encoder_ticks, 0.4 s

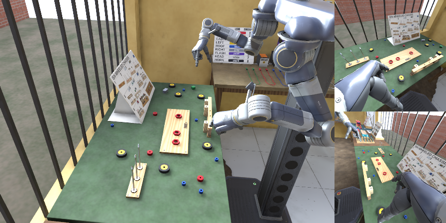R joints 92 55 -69 88 98 -102 -42, 343 -364 237, -29 31 -91, 70 71 2, 72, tips 15 -12 123, 15 105 124, 6 44 74, -10 41 66, -21 39 60. L joints -40 -33 75 126 75 -93 -6, 268 231 205, -21 -53 -82, -97 20 12, 71, tips 15 13 123, 15 -104 124, 6 -43 74, -10 -40 66, -21 -39 60. Torso joints 680. Base. Camera 424 1051 776, 8 -84 -53, -99 -10 1
3096,2672,1268,3044,3167,892,1567,72,15,-12,123,15,105,124,6,44,74,-10,41,66,-21,39,60,1591,1669,2904,3480,2900,989,1975,71,15,13,123,15,-104,124,6,-43,74,-10,-40,66,-21,-39,60,680,0,0,2048

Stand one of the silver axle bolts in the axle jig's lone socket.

3095,2673,1269,3044,3168,891,1568,72,15,-12,123,16,106,124,6,43,75,-10,40,66,-21,39,60,1793,1783,2670,3449,2854,1015,1969,71,15,12,124,16,-105,124,6,-43,74,-10,-40,66,-21,-39,60,679,0,0,2048
